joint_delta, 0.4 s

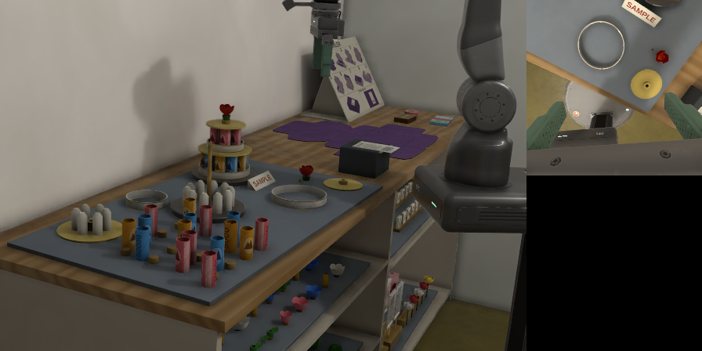R joints 12 13 95 0 71 -12, 414 -144 328, 0 0 -100, 0 -100 0, 110. Torso joints 474. Base. Camera 745 1680 595, -11 -95 -28, -99 10 5

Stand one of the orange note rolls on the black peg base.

R500500500500500500500 B547588499
